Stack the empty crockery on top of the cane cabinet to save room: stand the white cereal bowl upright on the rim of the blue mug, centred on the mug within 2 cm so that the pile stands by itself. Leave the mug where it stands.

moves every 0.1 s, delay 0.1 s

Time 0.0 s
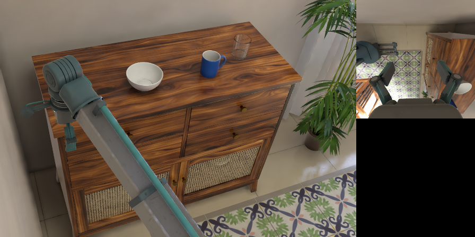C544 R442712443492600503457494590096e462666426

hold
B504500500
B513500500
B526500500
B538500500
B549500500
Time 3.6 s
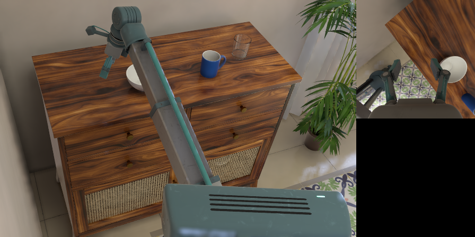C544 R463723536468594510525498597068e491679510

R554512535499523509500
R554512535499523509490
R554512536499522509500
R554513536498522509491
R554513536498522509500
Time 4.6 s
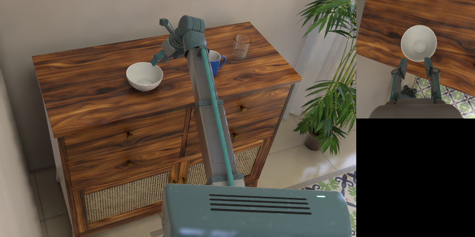C544 R507735568457585530577518562042e536695528

R525535537499517506500
R513535531500512504500
R502530522500507502500
R497523515500503501500
R496514508
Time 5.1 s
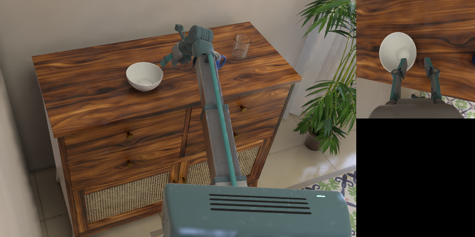C544 R513748580457583537585523547042e541708535

R497507504
hold
hold
hold
hold
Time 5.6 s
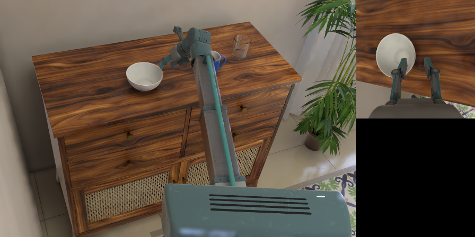C544 R512750581457583536585523547042e540709536

R498505500
R495512502500500500497
R490521505
R487528509500500500494
R486528510
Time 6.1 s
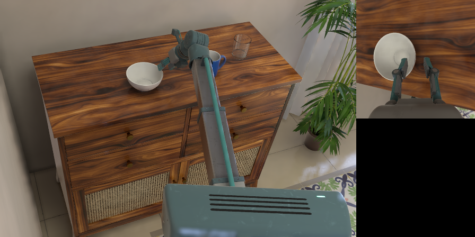C544 R510756582457583536585523547036e538714538

R488525510
R490518508
R493512505
hold
hold
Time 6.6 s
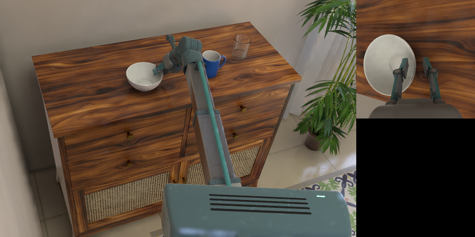C544 R506763585457583536585523547036e534721541

hold
hold
R500500500500500500464
hold
hold
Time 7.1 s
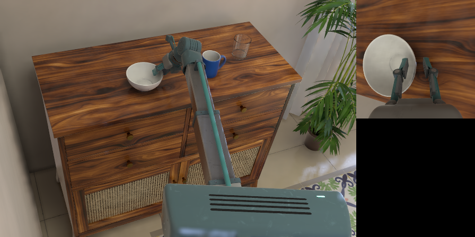C544 R506763585457583536585523547035e534721541

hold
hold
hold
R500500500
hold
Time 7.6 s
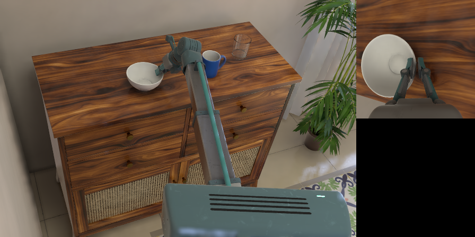C544 R506764585457583537585523547010e534721541

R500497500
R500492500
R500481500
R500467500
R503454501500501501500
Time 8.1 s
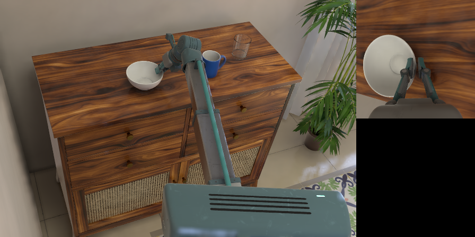C544 R505759586457583537585523547014e534717541

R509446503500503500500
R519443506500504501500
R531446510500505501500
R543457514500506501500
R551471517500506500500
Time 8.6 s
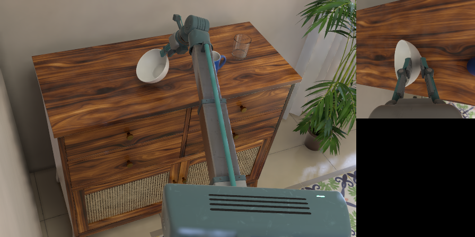C544 R514737589459583539588523542022e541698543

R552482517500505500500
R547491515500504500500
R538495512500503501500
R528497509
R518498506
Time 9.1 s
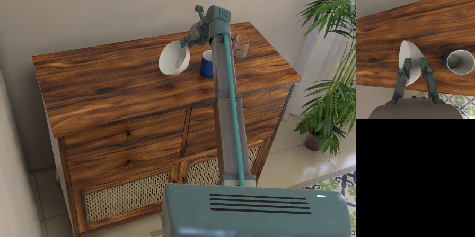C544 R533733595461582541590523537023e556693548

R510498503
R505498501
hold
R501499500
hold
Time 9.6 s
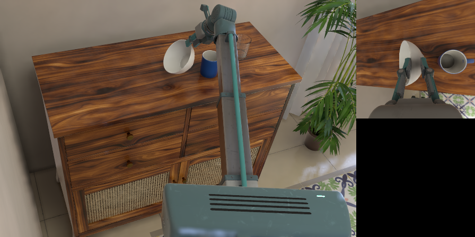C544 R536732596461582541590523537023e559693549

hold
hold
R495500497
R488501495
R475503490500498500500
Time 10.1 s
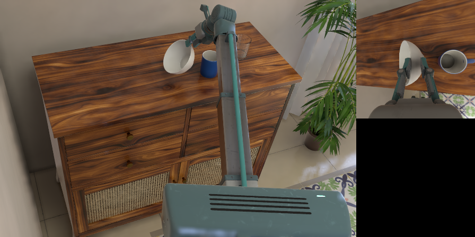C544 R534733595461582541590523537023e557693548

R465505486500497500500
R458507483
R456509483500497501500
R462513485500497501500
R470518488500497501500
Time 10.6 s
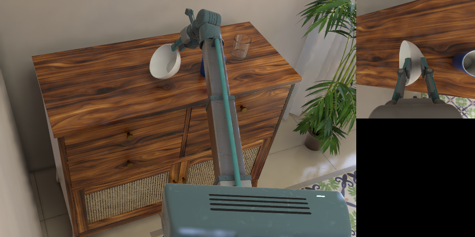C544 R518736589460582540588523541023e544697543

R482521493
R490521496500498500500
R496516498
R500513500500499500510
R509510504500499500503
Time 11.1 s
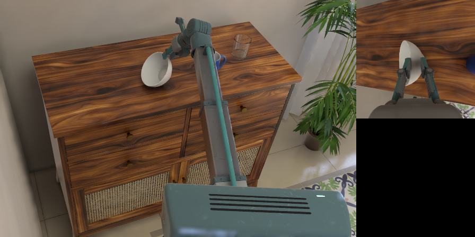C544 R513744587459582539587523543023e540704541

R518509508500500500506
R525511511
R526514512499500500506
R526516512
R524518511500500500504
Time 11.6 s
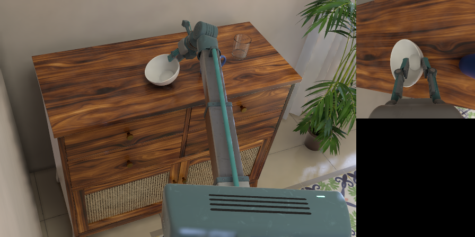C544 R522749592459583538587523543032e548708546

R522521510
R521523509
R520525509500500500500
R517525508
R511520506
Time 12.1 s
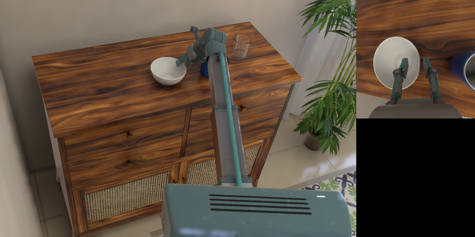C544 R531759596459583539587523543036e556717549

R505511504500500500503
hold
hold
R500501500
hold
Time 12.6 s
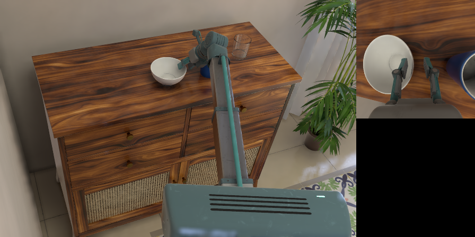C544 R532762597459583539587523543039e557720550

hold
hold
hold
R498502500500501500497
R496503499
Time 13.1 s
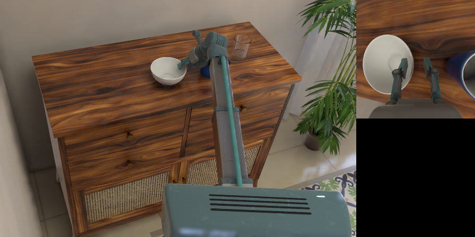C544 R532762597459583539587523543039e557720550

R495504499
R496503499
R498502500
hold
hold
